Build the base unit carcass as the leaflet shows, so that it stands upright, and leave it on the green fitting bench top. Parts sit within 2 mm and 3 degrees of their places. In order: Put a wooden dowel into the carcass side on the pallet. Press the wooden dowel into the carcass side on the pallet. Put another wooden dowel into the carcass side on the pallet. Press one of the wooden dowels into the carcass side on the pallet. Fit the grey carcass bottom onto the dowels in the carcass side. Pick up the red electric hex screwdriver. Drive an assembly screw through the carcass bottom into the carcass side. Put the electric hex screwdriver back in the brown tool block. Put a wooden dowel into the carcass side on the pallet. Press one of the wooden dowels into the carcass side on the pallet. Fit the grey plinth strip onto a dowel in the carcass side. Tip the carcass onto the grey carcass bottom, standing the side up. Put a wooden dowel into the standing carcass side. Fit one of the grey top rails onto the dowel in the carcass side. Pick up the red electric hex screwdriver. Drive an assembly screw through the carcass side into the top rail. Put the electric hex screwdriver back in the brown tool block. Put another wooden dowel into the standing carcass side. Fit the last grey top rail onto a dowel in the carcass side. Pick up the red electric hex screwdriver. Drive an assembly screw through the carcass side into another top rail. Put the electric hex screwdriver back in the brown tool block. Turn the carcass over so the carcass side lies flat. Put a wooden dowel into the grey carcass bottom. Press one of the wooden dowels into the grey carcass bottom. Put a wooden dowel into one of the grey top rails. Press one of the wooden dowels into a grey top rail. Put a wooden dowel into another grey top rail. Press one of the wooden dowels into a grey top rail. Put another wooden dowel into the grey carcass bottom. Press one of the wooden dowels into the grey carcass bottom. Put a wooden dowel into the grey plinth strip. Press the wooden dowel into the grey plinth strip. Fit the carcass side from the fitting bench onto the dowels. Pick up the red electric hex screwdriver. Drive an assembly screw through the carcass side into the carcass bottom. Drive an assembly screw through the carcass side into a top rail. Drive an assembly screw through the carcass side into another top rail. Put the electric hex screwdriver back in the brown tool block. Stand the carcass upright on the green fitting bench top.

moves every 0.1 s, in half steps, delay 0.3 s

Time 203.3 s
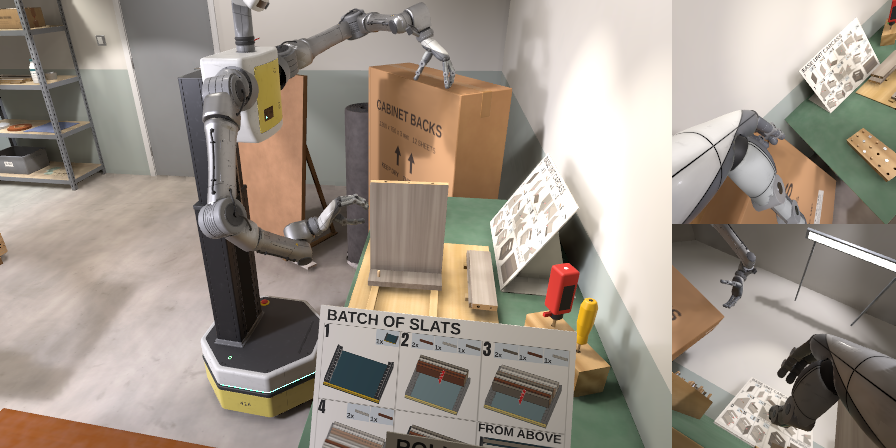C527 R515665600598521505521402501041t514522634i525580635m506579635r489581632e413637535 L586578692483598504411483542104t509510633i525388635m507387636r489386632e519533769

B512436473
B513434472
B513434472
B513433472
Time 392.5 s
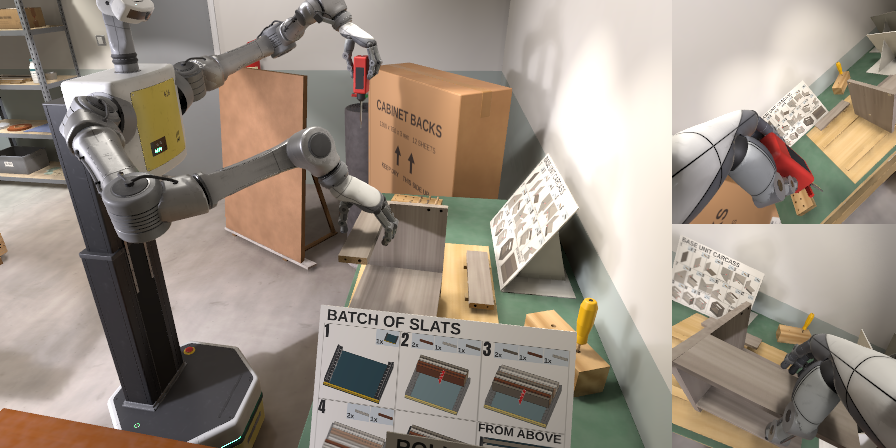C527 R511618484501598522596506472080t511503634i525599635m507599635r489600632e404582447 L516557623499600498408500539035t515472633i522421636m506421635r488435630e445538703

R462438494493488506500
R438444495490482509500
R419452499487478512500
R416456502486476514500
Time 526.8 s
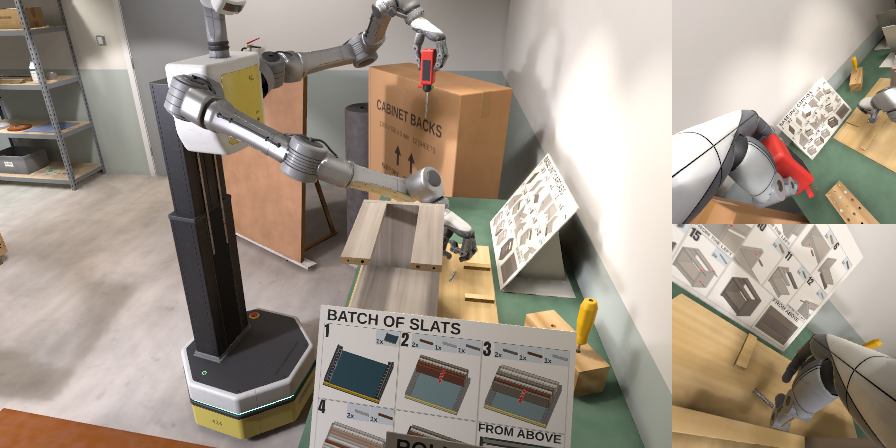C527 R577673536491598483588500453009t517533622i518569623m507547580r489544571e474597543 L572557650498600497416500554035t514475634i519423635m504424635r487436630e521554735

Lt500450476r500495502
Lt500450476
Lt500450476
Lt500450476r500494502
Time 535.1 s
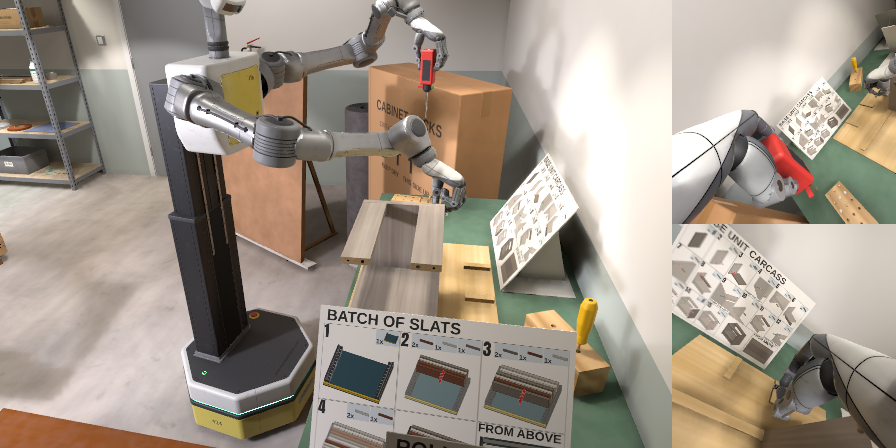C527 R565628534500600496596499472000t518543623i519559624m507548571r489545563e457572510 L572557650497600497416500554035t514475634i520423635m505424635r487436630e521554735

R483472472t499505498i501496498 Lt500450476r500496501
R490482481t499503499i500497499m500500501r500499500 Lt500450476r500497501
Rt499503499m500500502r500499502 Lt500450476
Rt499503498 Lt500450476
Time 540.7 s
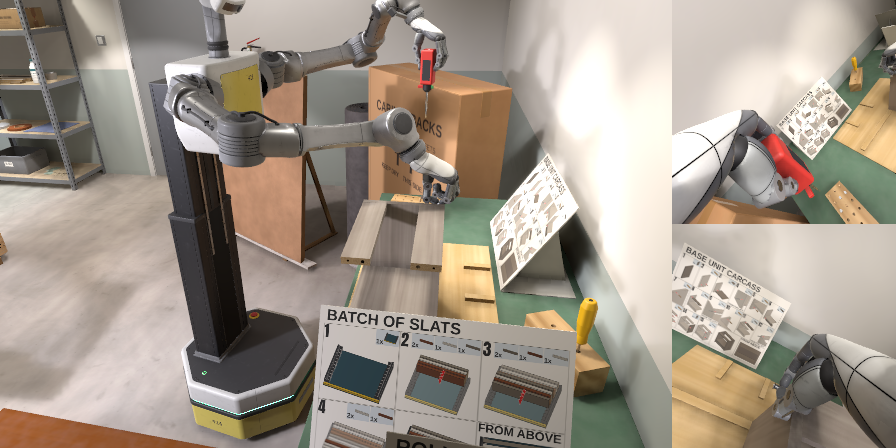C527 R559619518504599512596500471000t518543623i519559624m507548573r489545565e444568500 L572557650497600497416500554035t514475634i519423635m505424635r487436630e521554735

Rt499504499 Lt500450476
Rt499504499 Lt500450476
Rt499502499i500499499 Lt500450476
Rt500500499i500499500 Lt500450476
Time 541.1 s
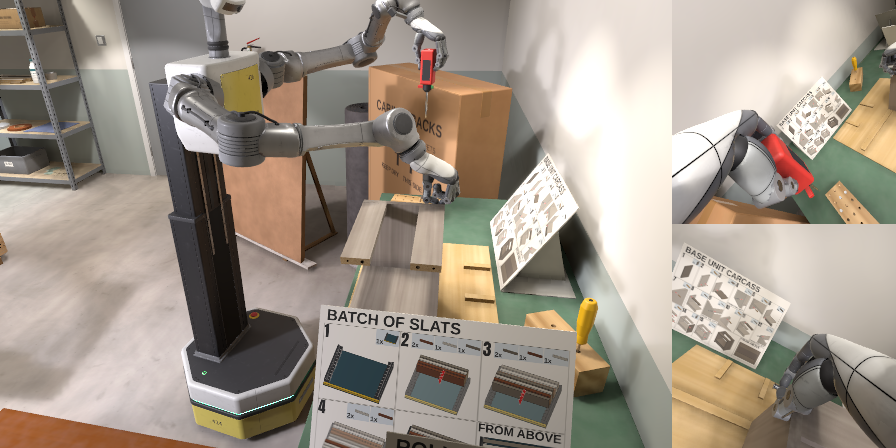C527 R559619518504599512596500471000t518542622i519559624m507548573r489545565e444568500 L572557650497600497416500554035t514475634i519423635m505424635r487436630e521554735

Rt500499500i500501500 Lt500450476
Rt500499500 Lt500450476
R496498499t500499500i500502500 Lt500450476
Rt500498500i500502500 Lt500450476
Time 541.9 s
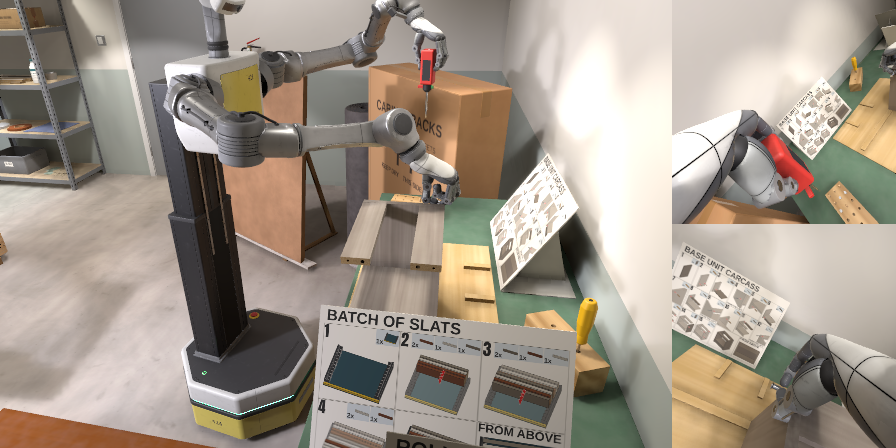C527 R559619518504599512596500471000t518540622i519562624m507548573r489545565e444568500 L572557650497600497416500554035t514475634i519423635m505424635r487436630e521554735

Rm499499505 Lt500450476
Lt500450476
Rr500500501 Lt500450476
Lt500450476
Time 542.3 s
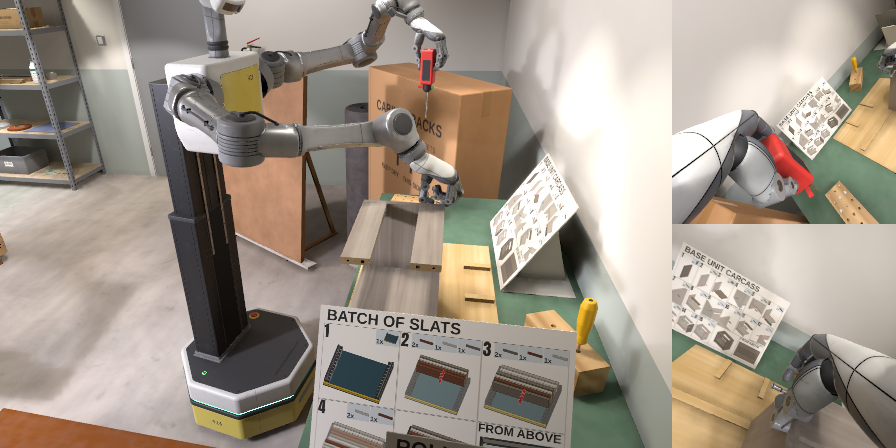C527 R559619518504599512596500471012t517531622i518571624m507547577r490543570e444568500 L572557650497600497416500554035t514475634i519423635m505424635r487436630e521554735

Lt500450476
Lt500450476
Lt500450476
R496488500 Lt500450476
R496466500 Lt500450476
R497446503 Lt500450476
R499434508 Lt500450476
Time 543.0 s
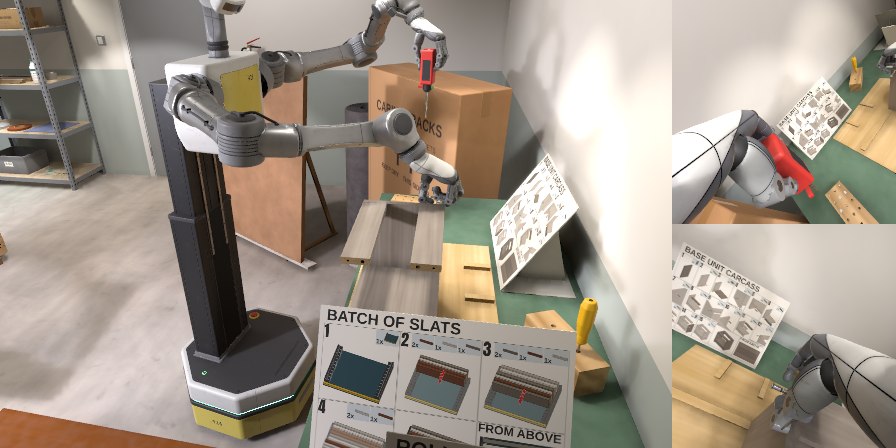C527 R559619518504599512596500471012t516531622i518571624m506547579r490543571e444567500 L572557650497600497416500554035t514475634i519423635m505424635r487436630e521554735

R500436511e514466508 Lt500450476
R500448511e515470510 Lt500450476
R499466508 Lt500450476
R498484506 Lt500450476
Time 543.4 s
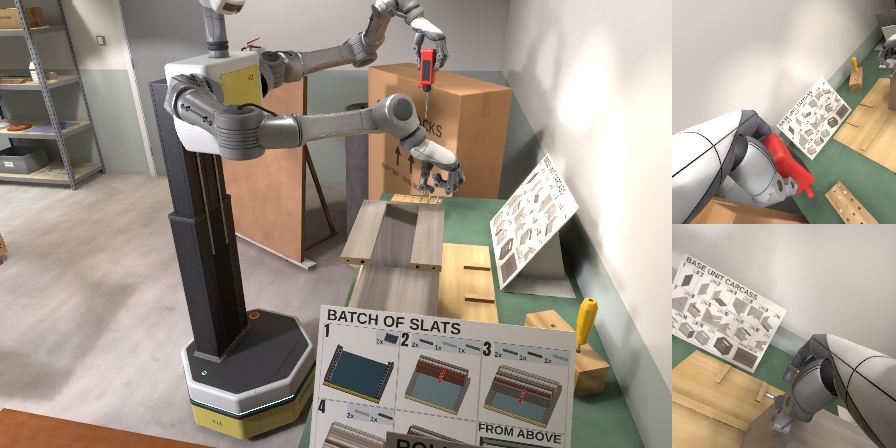C527 R559607519504599512596499471012t516531622i518571624m506547579r490543571e444561500 L572557650497600497416500554035t514475634i519423635m505424635r487436630e521553735

Lt500450476
Lt500450476
Lt500450476
Rt500499500i500501501m500500501 Lt500450476
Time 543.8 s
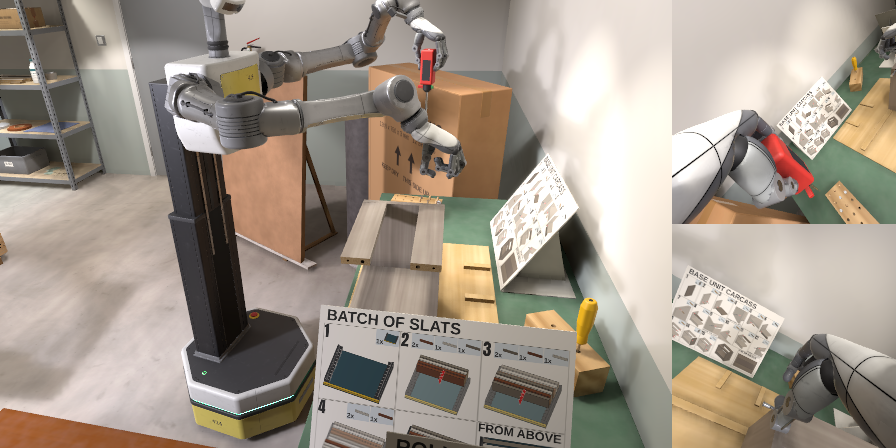C527 R559601520504599512596500471012t516531622i518571624m506547579r490543571e445558500 L572557650497600497416500554035t514475634i519423635m505424635r487436630e521554735

Rt498494506i500509507m500501507r500499504 Lt500450476
Rt496480512i499523512m499511533r499499522 Lt500450476
R496498499t494467511i502533510m498540551r498525552 Lt500450476
Rt494467504i506529503m499556545r497553555 Lt500450476
Ri505514499m501548522r500566535 Lt500450476
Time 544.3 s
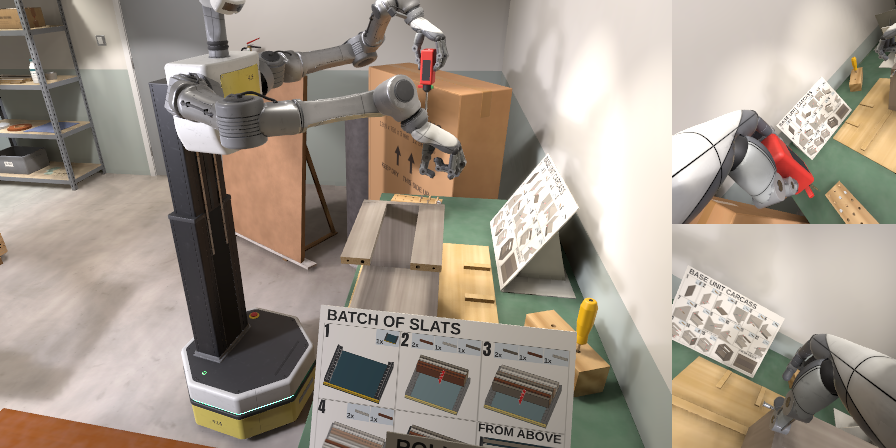C527 R559602520504599512596500471025t515524629i517582632m506547591r489541578e445558500 L572557650497600497416500554035t514475634i519423635m505424635r487436630e521554735

Rt498490498i505506498m502528503r501547509 Lt500450476
Rm501515500r502521498 Lt500450476
Rr501508498 Lt500450476
Lt500450476
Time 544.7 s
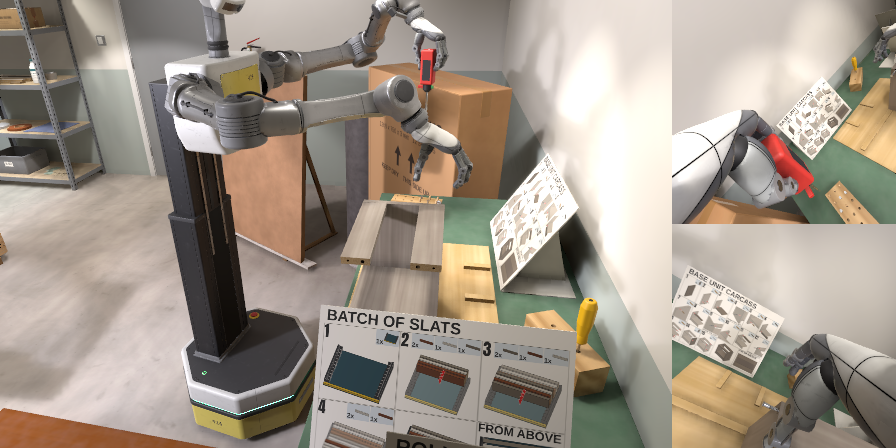C527 R559602520504599512596500471098t509491633i523607636m506604635r488605633e445558500 L572557650497600497416500554035t514475634i519423635m505424635r487436630e521554735

Rm500501500 Lt500450476 B500497501
Rr500501500 Lt500450476 B499489504
Lt500450476 B497477508
Lt500450476 B496465512
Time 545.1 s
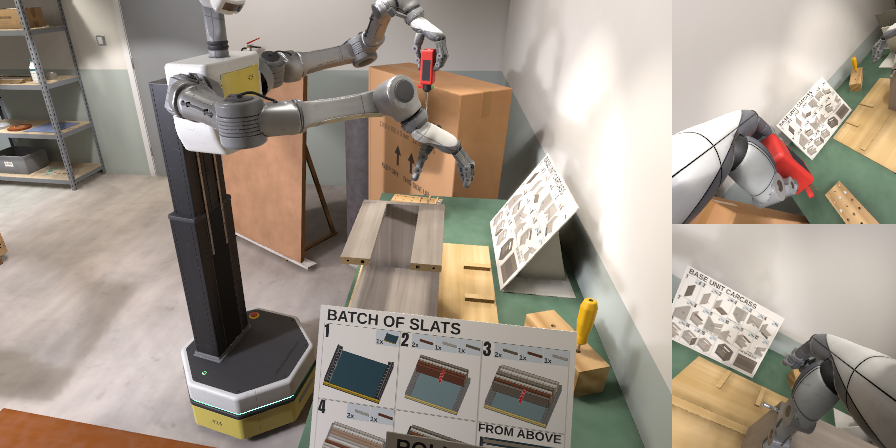C527 R559601520504599511596500471104t509490633i524608636m506613635r489613631e445558500 L572557650497600497416500554035t514475634i519423635m505424635r487436630e521554735

Lt500450476 B495455516
Lt500450476 B494447518
Lt500450476 B493442520
Lt500450476 B493438522
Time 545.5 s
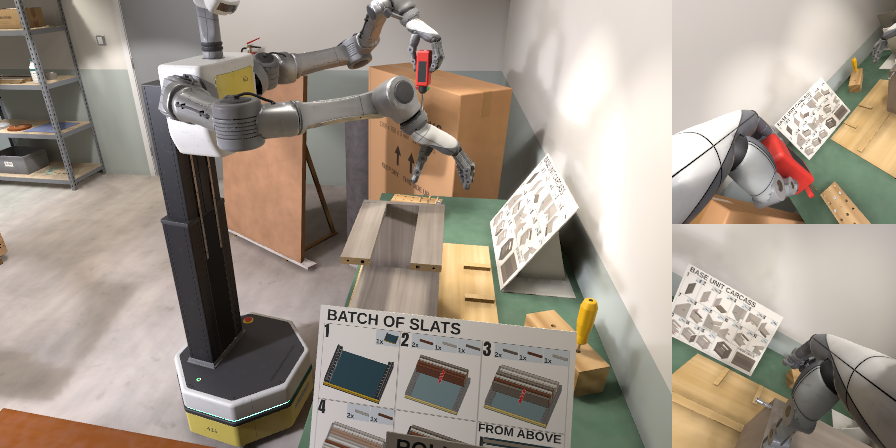C527 R557601514503599511597500474104t509490633i524608636m506613635r489613631e443558489 L565557644498600496414500550035t514475634i519423635m505424635r487436630e511553726

Lt500450476 B493437522
Lt500450476 B494439521
Lt500450476 B494443520
Lt500450476 B494449518
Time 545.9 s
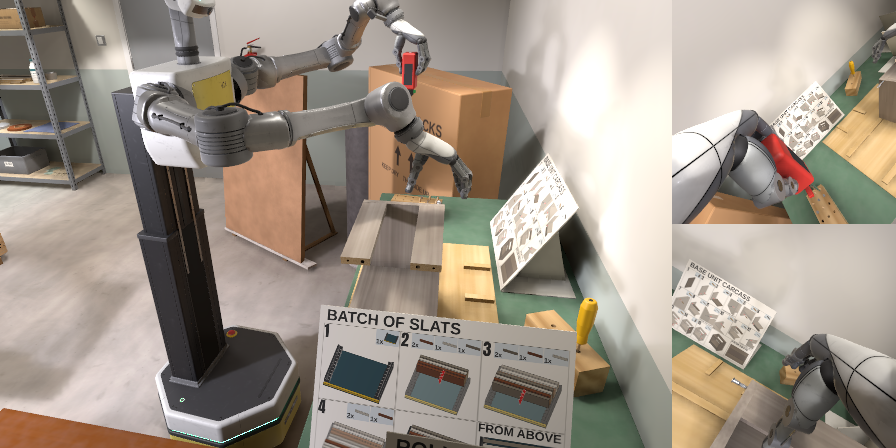C527 R552601500503599512598500481104t509490633i524608636m506613635r489613631e441558469 L552557630498600496411500545035t514475634i519423635m505424635r487436630e493554710

Lt500450476 B495458515
Lt500450476 B497468511
Lt500450476 B498480507
Lt500450476 B499491503
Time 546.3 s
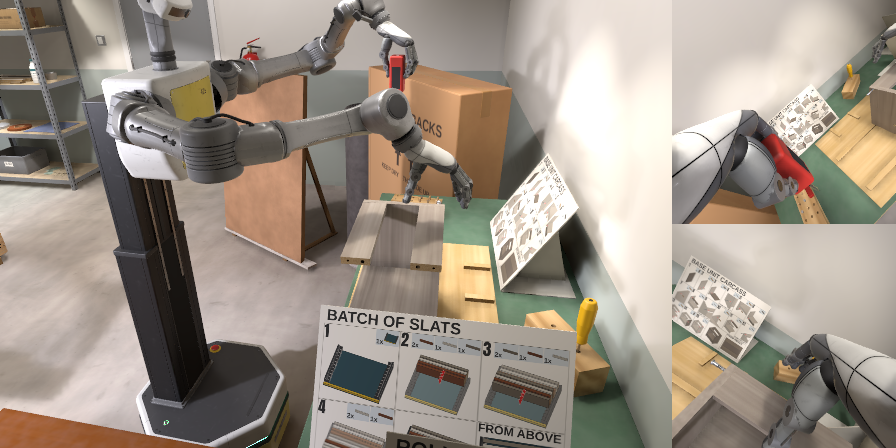C527 R549602488502599512599500486104t509490633i524608636m506613635r489613631e440558452 L541557618498600497408500540035t514475634i519423635m505424635r487436630e478554695

Lt500450476
Lt500450476
Lt500450476
Lt500450476
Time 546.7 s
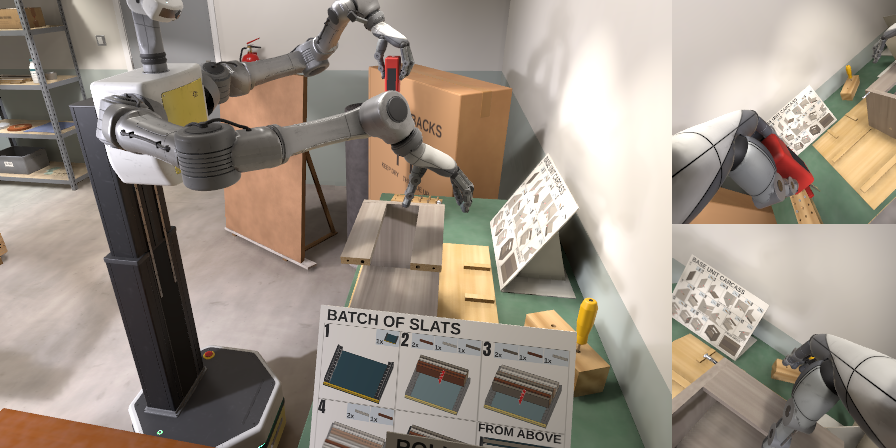C527 R549602486502599512599500487104t509490633i524608636m506613635r489613631e440558447 L540557616498600496408500539035t514475634i519423635m505424635r487436630e475554691

Lt500450476
Lt500450476
Lt500450476
Lt500450476
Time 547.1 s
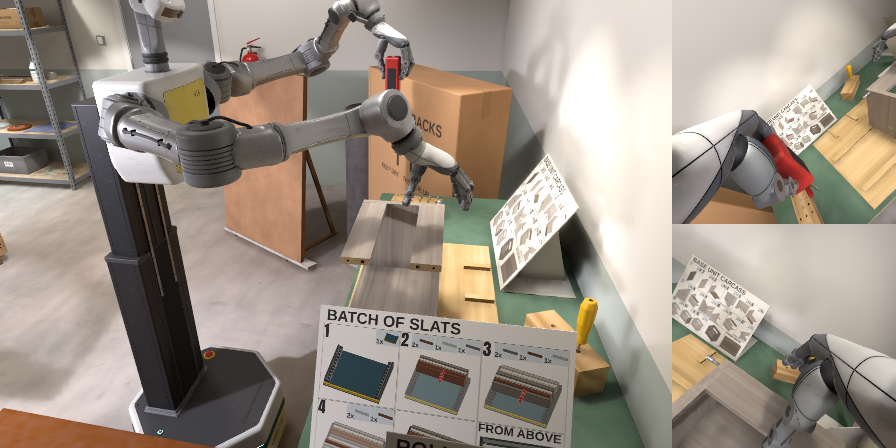C527 R549601486502599512599500487104t509490633i524608636m506613635r489613631e440558447 L540557616498600496408500539035t514475634i519423635m505424635r487436630e475554691

Lt500450476
R495498496t501503501i501503499m500498500r500498500 L498496495t500450476
R488502480503504499500t501507501i501500499m500495500r500494500 L504502474t500450476
R483506461507508498500t502510501i500496499m500492500r500491500 L512510447t500450476
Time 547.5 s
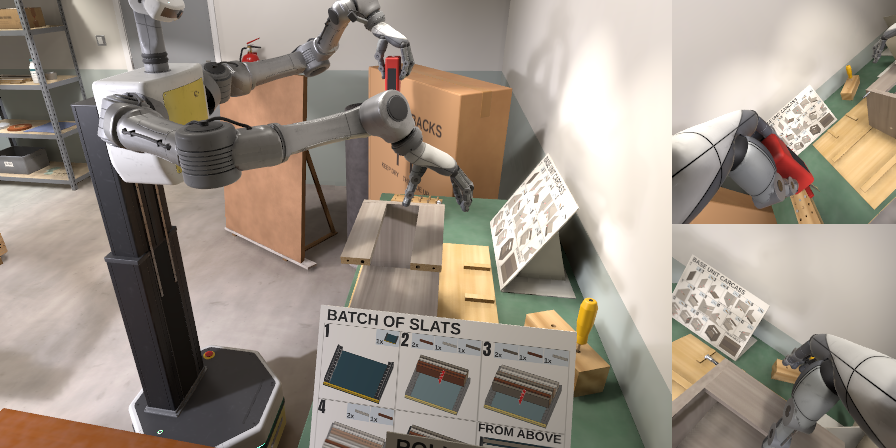C527 R549602486502599512599500487104t509490633i524608636m506613635r489613631e440558447 L540557616498600496408500539035t514475634i519423635m505424635r487436630e475554691

R477510448510510497500t501509500i500494499m500490500r500494500 L520516422t500450476
R478510446510510497500t500502499m500495500r500494500 L525522407t500450476
R481508456509510499500t500502500i500500499m500495500r500495500 L528522401t500450476
R485504473506506500500t500499500m501500500 L527522403t500450476
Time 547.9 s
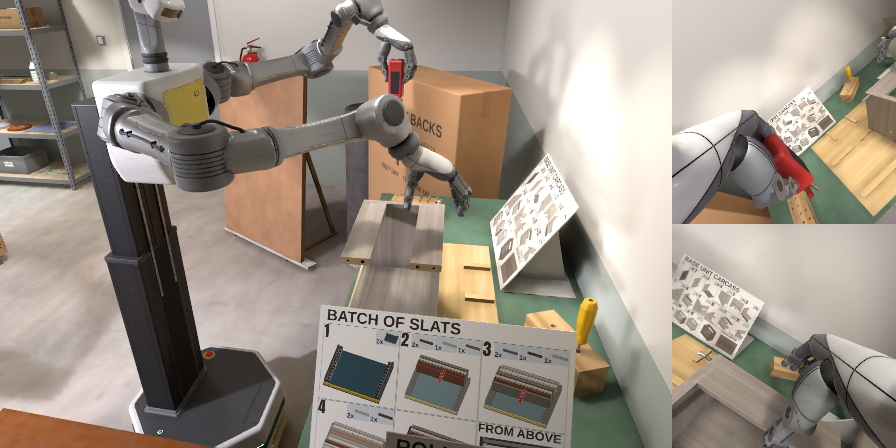C527 R546603480504599516598499482087t510500634i524602636m506605635r489605631e435560443 L543560606498600496408499539035t514475634i519423635m505424635r487436630e481555683

R492500488t500507501i500497501m500498500 L527522408t500450476
Rt500501500i500499500 L527524408t500450476
Rt500504500i500497500m500498500 L528524406t500450476
Rt500513500i500492500m500495500 L528522406t500450476
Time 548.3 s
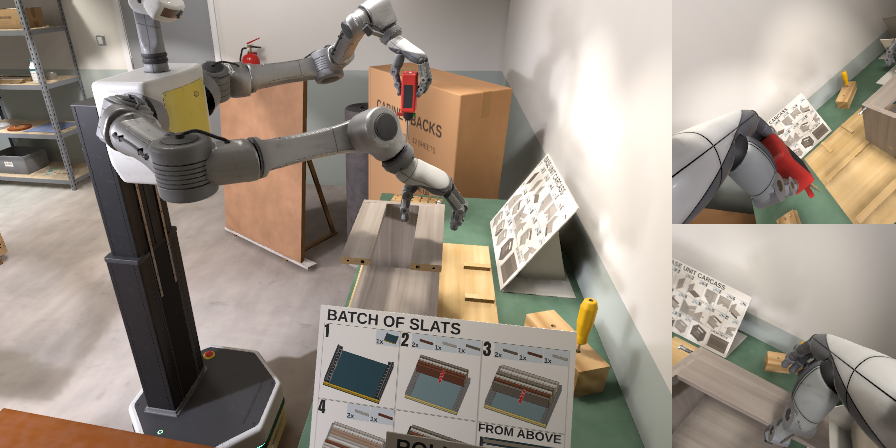C527 R544605473505598520598500478084t511502634i525601636m507601635r489600631e431561440 L550566584497600497408499539035t514475634i519423635m505424635r487436630e490557665

R496498500t500498500i500501500m500499500 L527522403t500450476
Ri500502500m500501500 L526522405t500450476
Rt499492499 L526522411t500450476
L522518421t500450476e501498419
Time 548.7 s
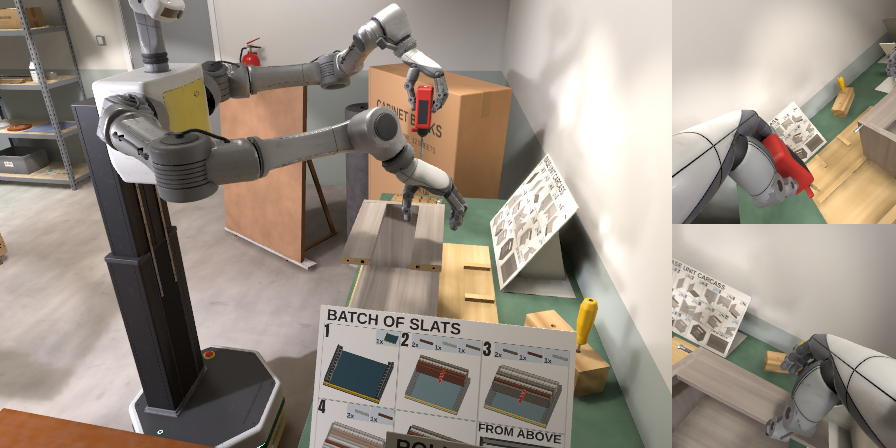C527 R544605473505598520598500478070t512511635i525595636m506597635r489600631e431561440 L557572563497600497408499539035t514475634i519423635m505424635r487436630e495559646

L516514442t500450476e499498437
L509506465t500450476e498496456
L503500486t500450476e498500471
L500496500t500450476e499502487
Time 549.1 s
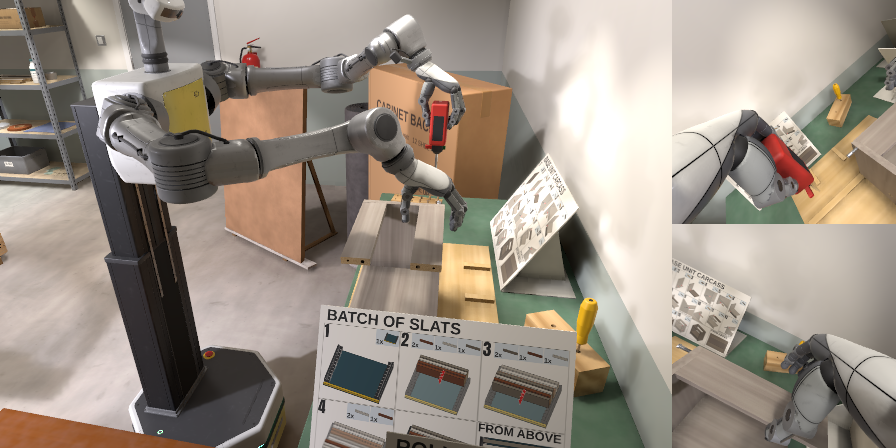C527 R544605472505598520598500478081t511503634i525599636m506600635r489600631e430561440 L563577545497600497408499539035t514475634i519423635m505424635r487436630e496558628

Lt500450476
Lt500450476
R497502503 L498496506496500499500t500450476
R499522508 L503498520486498503500t500450476
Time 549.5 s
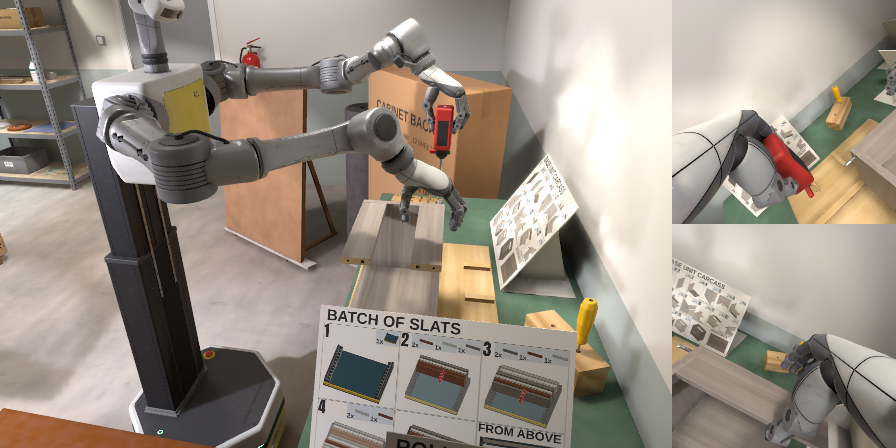C527 R544605473505598520598500478081t511503634i525599636m506600635r489600631e431561440 L564577543498600497408500539035t514475634i519423635m505424635r487436630e496558626

R499542513 L508500540475496510500t500450476
R501546515 L514506557463496512500t500450476
R501538515e512518509 L517510567456496513500t500450476
R500530511 L517516567453496516500t500450476
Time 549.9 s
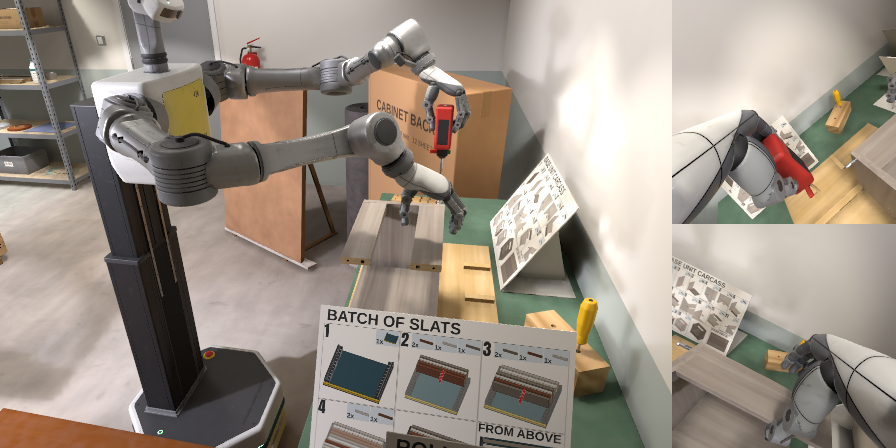C527 R544610473504598520598500478081t511503634i525599636m506600635r489600631e431564440 L565578546495599487407501537035t514475634i519423635m505424635r487436630e496561632

R497524507 L516522564453498516500t500450476
R496514505 L514530559453496516500t500450476
L511538554451496515500t500450476
L508546550451496515500t500450476
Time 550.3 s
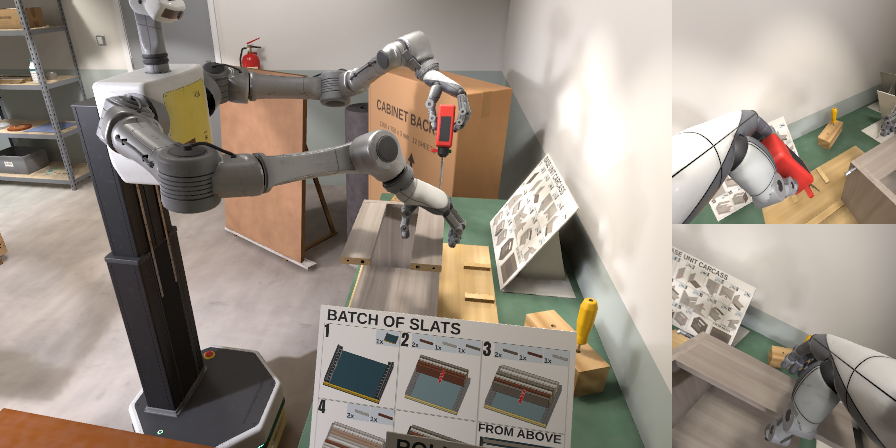C527 R545617475504598520598500478081t511503634i525599636m506600635r489600631e432567441 L569581558486588454406503534035t514475634i519423635m505424635r487436630e494575648

L508552546453496516500t500450476e468574533
L505556538454496514500t500450476e469572520
L502562533454496514500t500450476
L499568525453496516500t500450476
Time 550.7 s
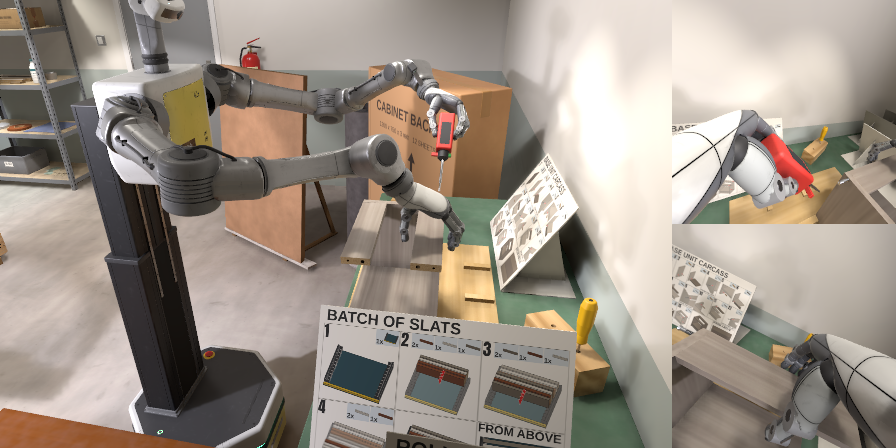C527 R545618476505598520598500478081t511503634i525599636m506600635r489600631e432567441 L571591568479563426405503530035t514475634i519423635m505424635r487436630e487592659

L497570518453494516500t500450476
L495574509454494514500t500450476
L490574503456496515500t500450476
L488566493460496515500t500450476
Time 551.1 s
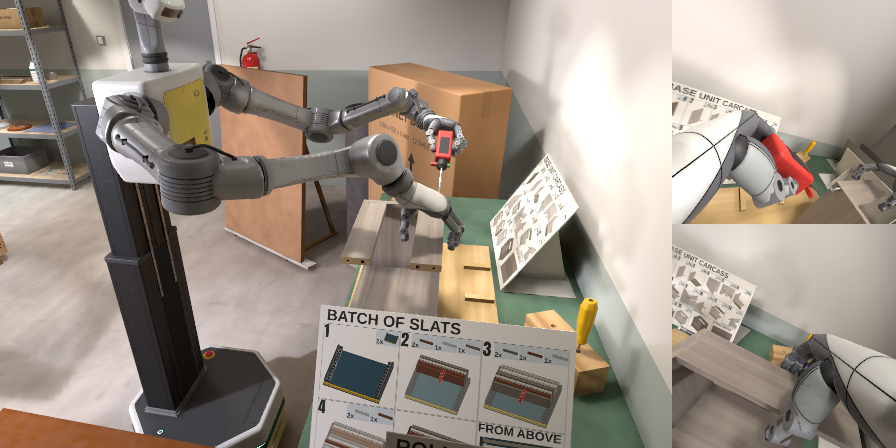C527 R545618476505598520598500478081t511503634i525599636m506600635r489600631e432567441 L572604573476530408403503526035t514475634i519423635m505424635r487436630e479610660

L488554482466496510500t500450476
L487530472481498505500t500450476
L487506467495500502500t500450476
L491496479t500450476
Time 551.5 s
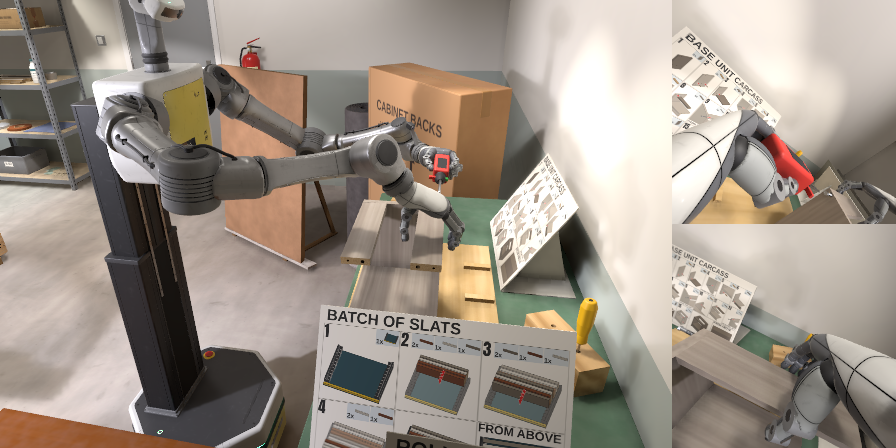C527 R545618476505598520598500478081t511503634i525599636m506600635r489600631e432567441 L570618571478498402402501522035t514475634i519423635m505424635r487436630e471624651

Lt500450476
Lt500450476
Lt500450476
R497498501t500502500m500498500r500498500 Lt500450476
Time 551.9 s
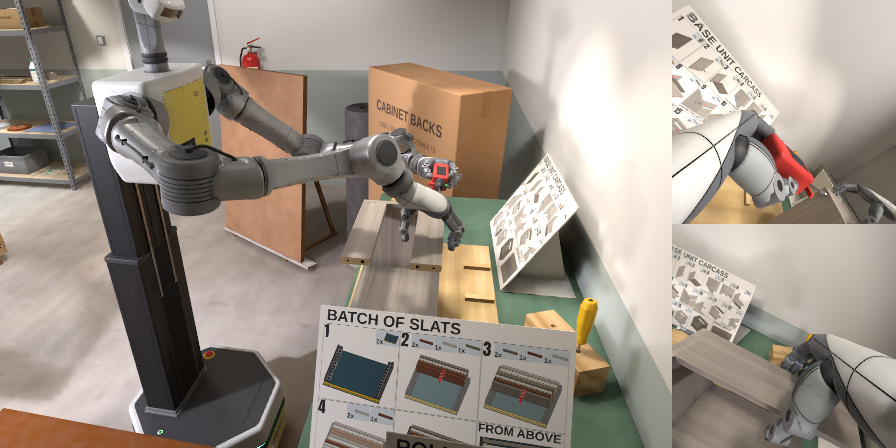C527 R545618476505598520598500478081t511503634i525599636m506600635r489600631e432567441 L569620566478496403402500522035t514475634i519423635m505424635r487436630e470626648

Rt501505500i500497500m500495500r500494500 Lt500450476
Rt501505500 Lt500450476
Rt501505500i500497500m500495500r500494500 Lt500450476
Rt501505500i500497500m500495500r500495500 Lt500450475
Rt501505500i500497500m500495500r500495500 Lt500450475
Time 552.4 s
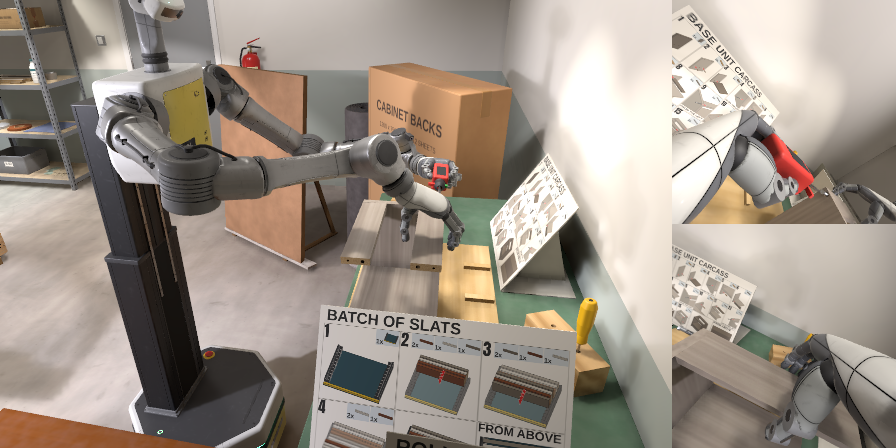C527 R545618476505598520598500478076t511506634i525598636m506596635r489596631e432567441 L569620566478496403402500522035t514475634i519423635m505424635r487436630e471626648

Rt501505500i500497500m500495500r500495500 Lt500450476
Rt501505500i500496500m500495500r500495500 Lt500450476
Rm500495500r500495500 Lt500450476
Rt501504501i500496500m501500500r500501500 Lt500450476
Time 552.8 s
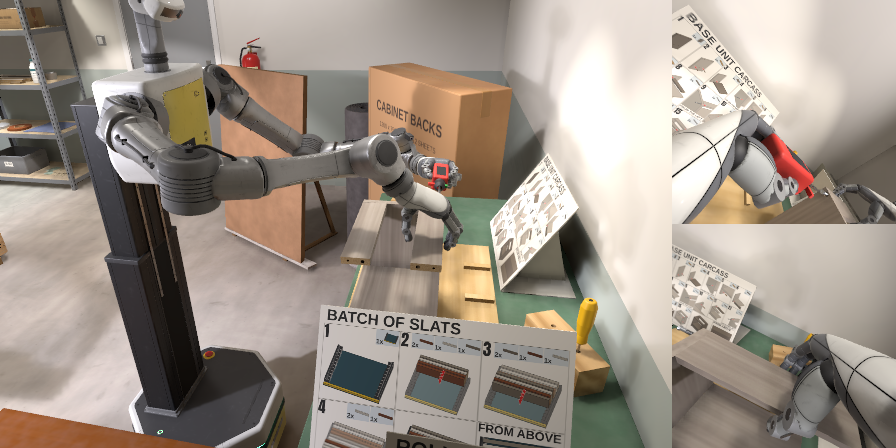C527 R545618476505598520598500478065t512511634i524594636m506591635r489590631e432567441 L569620566478496403402500522035t514475633i519423635m505424635r487436630e471626648

Rt500499500i500496500m500501500 Lt500450475
Ri500496500 Lt500450475
Ri500496500 Lt500450476
Rt501520497i500490499m500494499r500497500 Lt500450476
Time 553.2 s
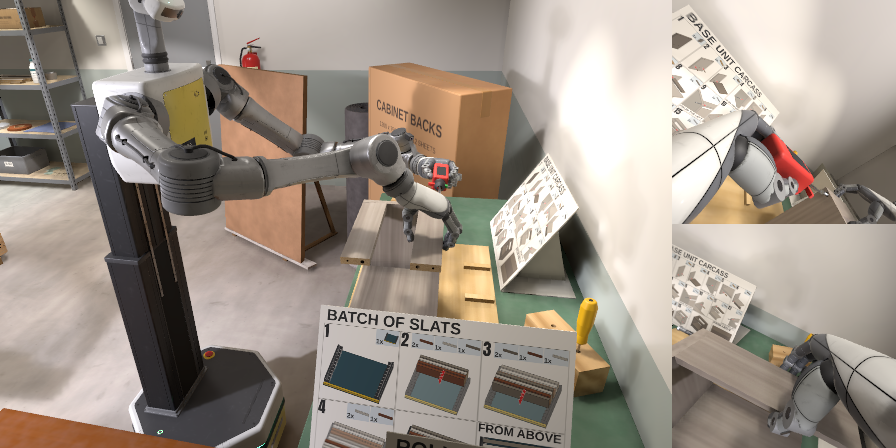C527 R545618475505598520598500478059t513514634i524590636m507589636r489589631e432567441 L569620566478496403402500522035t514475634i519423635m505424635r487436630e471626648

Rt504541489i499478496m500487497r500494500 Lt500450476
Rt506554479i498469492m500482495r500492499 Lt500450475
Rt506553480r500492499 Lt500450475
Rt506554478i498467491m499481495r500491499 Lt500450476
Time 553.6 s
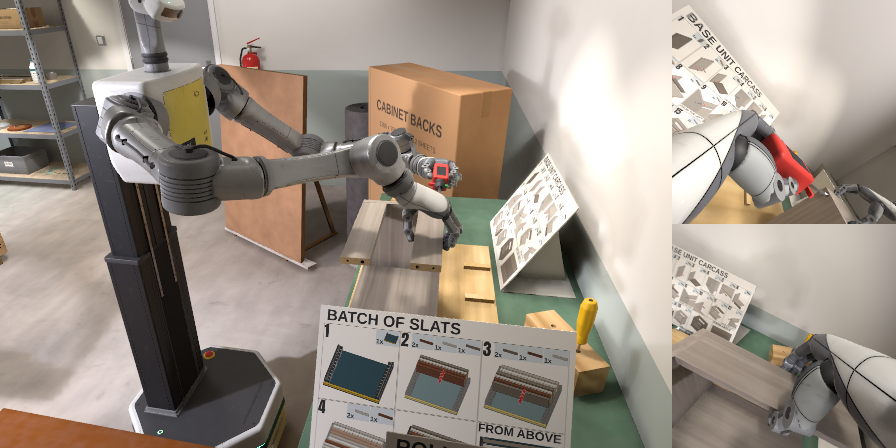C527 R545618476505598520598500478054t513517633i525587635m507588635r489588631e432567441 L569620566478496403402500522035t514475634i519423635m505424635r487436630e471626648

Rt506553478 Lt500450476
Rt506554478 Lt500450476
Rt506554478m500481496 Lt500450475
Rt506554478 L496496500t500450475
Rt506554478 L496498494497500501500t500450476
Rt506554478 L495498490496500500500t500450476
Rt506554477 L494498489496500500500t500450476
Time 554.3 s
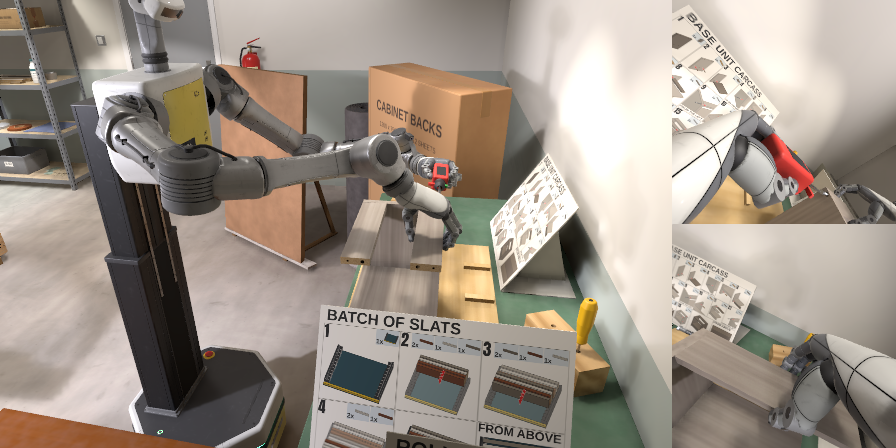C527 R545618475504598520598500478053t513517634i525587635m507587635r489588631e432567441 L569620566478496403402500522035t514475633i519423635m505424635r487436630e471626648

Rt506554477 L495496492t500450475
Rt506554477 L495496496t500450475
Rt506554478 L494496498t500450476
Rt506554478 Lt500450476
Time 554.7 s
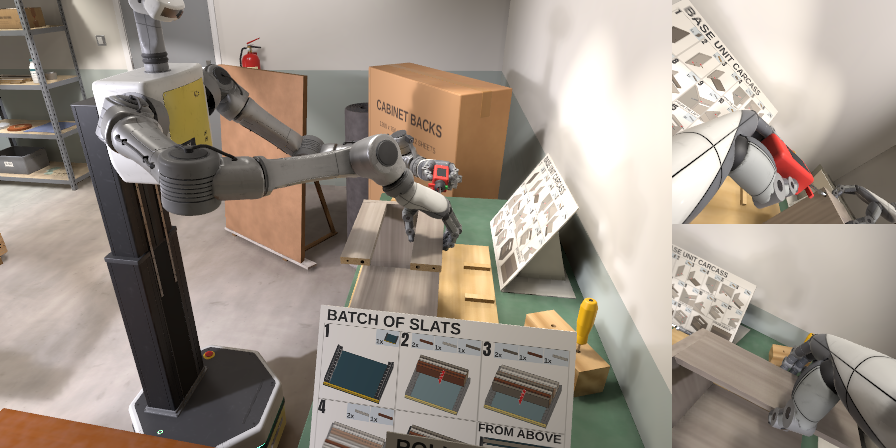C527 R545618475504598520597500478053t513518634i525587635m507587635r489588631e432567441 L569620564478494403402500522035t514475634i519423635m505424635r487436630e470626646

Rt506554477 Lt500450476
Rt506554477 Lt500450475
Rt506554477 Lt500450475
Rt506554477 Lt500450476
Rt506554477 L497496501t500450476
Rt506554477 Lt500450476
Rt506554477 L498496499t500450475
Rt506554477 L496496499t500450475
R497496503t506554477 L494496498t500450476
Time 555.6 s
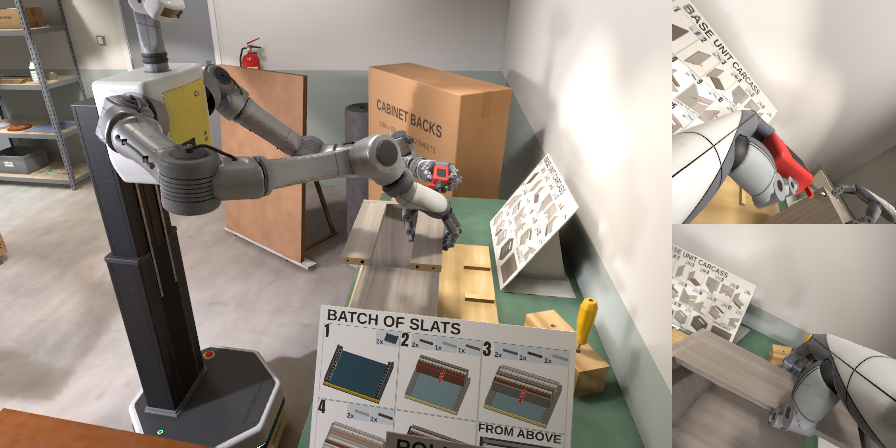C527 R545618475504598520597500478053t513518634i525587635m507587635r489588631e432567441 L569620563478494403402500522035t514475634i519423635m505424635r487436630e470626646

R498496506t506554477 L494496498t500450476
Rt506554477 L496496499t500450476
R499496508t506554477 L495496496t500450475
R499496508501500498500t506554477 Lt500450475
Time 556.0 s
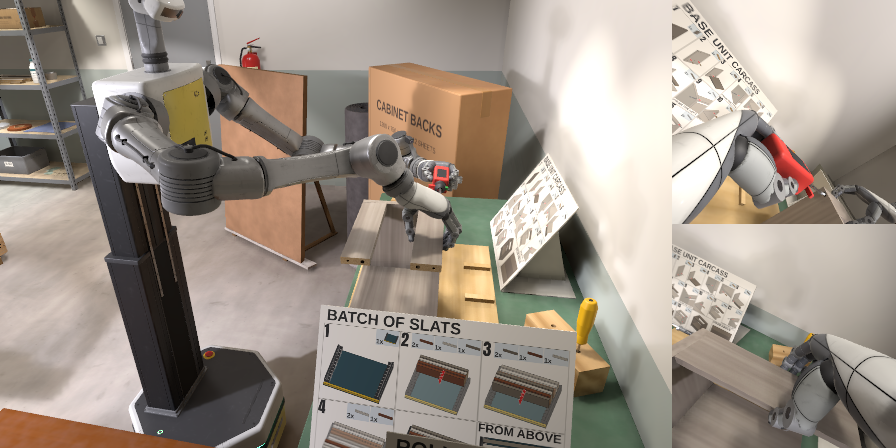C527 R545618475504598520597500478053t513518634i525587635m507587635r489588631e432567441 L569620563478494403402500522035t514475634i519423635m505424635r487436630e470626645

R498496510t506554477 L494496493t500450476
Rt506554478 L493496491t500450476
R498498510t506554478 L495496492t500450476
Rt506554478 Lt500450475
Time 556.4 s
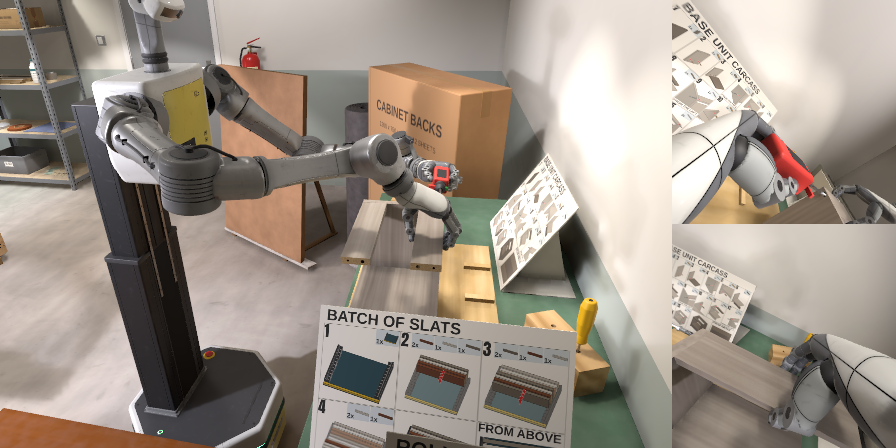C527 R545618476505598520597500477053t513517634i525586635m507587635r489588631e432567441 L569620562478494403402500522035t514475633i519423635m505424635r487436630e470626645

Rt506554477 L494494493t500450476
Rt506554478 Lt500450476
Rt506554478 Lt500450476
Rt506554478 L495496496t500450476
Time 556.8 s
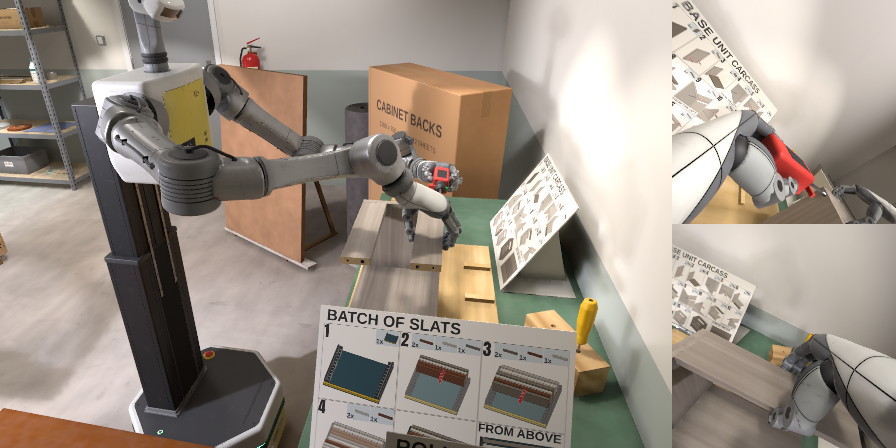C527 R545618476505598520597500477053t513517634i525586635m507587635r489587631e432567441 L569620562478494403402499522035t515475633i519423635m505424635r487436630e470626645

R497498507t506554478 L496496499t500450476
Rt506554478 L496494500t500450476
R498498506t506554478 Lt500450476
Rt506554478 L497496503t500450476
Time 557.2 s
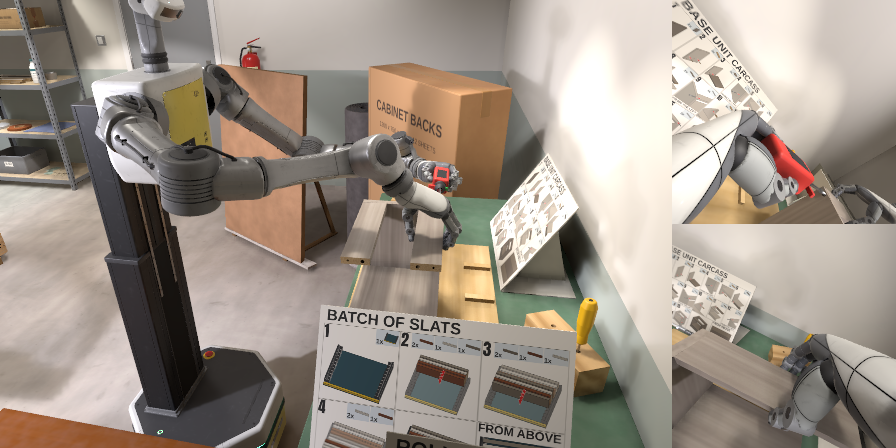C527 R545618476505598520597500478053t513517634i525586635m507587635r489587631e432568441 L569620562478494403403499522035t514475634i519423635m505424635r487436630e470626645

Rt506554478 Lt500450476
Rt506554478 Lt500450476
Rt506554478 Lt500450476
Rt506554478 Lt500450476
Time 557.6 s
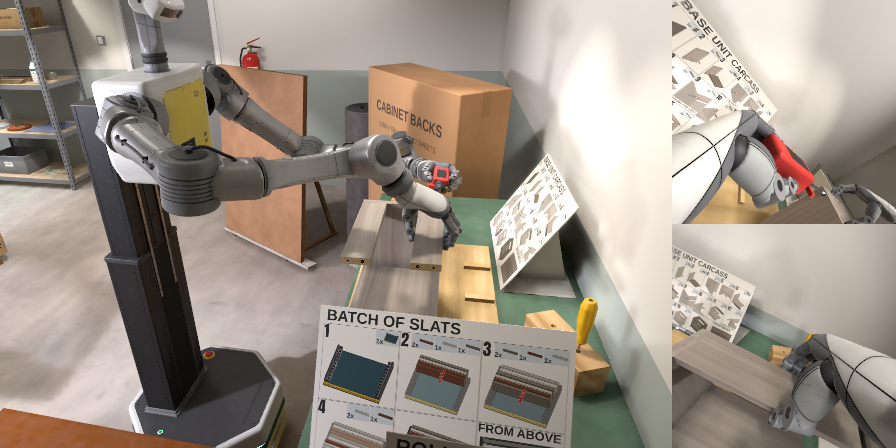C527 R545618476505598520597500478053t513517634i525586635m507587635r489587631e432568441 L568620562478494403403499522035t514475634i519423635m505424635r487436630e470626645

Rt506554478 Lt500450476
Rt506554478 Lt500450476
Rt506554478 L499496504t500450476
Rt506554478 Lt500450476
